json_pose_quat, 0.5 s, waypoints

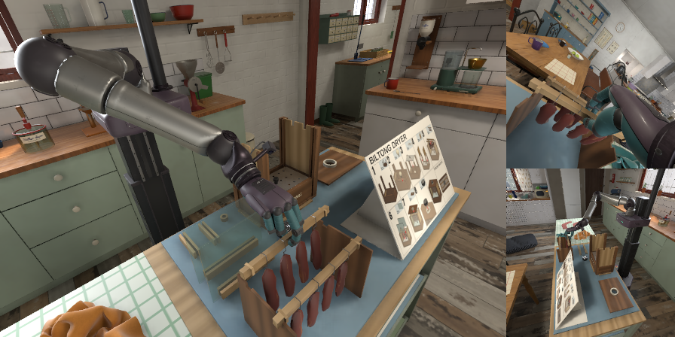R 726 55 217, 38 0 -93, 93 0 38, 7, tips 14 36 124, 23 57 126, 6 58 124, -10 43 56, -22 42 51. Base. Camera 969 -214 597, -68 53 -51, 65 76 -8
{"arm": {"position": [0.726, 0.055, 0.217], "rotation": [0.137, 0.694, 0.694, 0.134], "gripper": 0.007, "thumb": [0.014, 0.036, 0.124], "index": [0.023, 0.057, 0.126], "middle": [0.006, 0.058, 0.124], "ring": [-0.010, 0.043, 0.056], "little": [-0.022, 0.042, 0.051]}, "base": [0.000, 0.000, 0.000]}

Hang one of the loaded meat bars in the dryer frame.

{"arm": {"position": [0.719, 0.055, 0.301], "gripper": 0.000, "thumb": [0.018, 0.060, 0.114], "index": [0.021, 0.045, 0.121], "middle": [0.006, 0.048, 0.120], "little": [-0.021, 0.042, 0.051]}}
